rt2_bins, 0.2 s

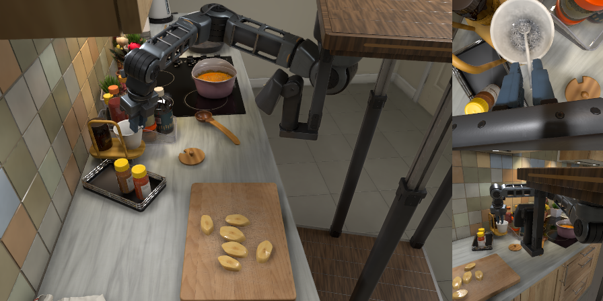R 866 194 1047, 28 -17 -94, -51 -86 0, 17. Camera 460 970 1604, 14 -78 -62, -98 -17 0

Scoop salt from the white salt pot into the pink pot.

0 126 128 128 130 128 130 210
